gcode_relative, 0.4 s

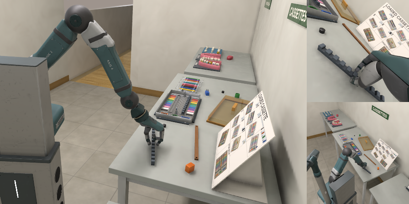R 63 -509 22, 1 0 -100, -3 -100 0, 11, tips 15 29 124, 15 65 126, 7 44 74. Base. Camera -909 -440 656, 91 -5 -41, -2 -100 7

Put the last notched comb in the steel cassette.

G91 G1 X0.0 Y0.0 Z0.0 A0.0 B0.0 C0.0 S0.0
M100 (thumb) -0.2 8.4 0.0
M100 (index) 1.0 -11.3 1.1
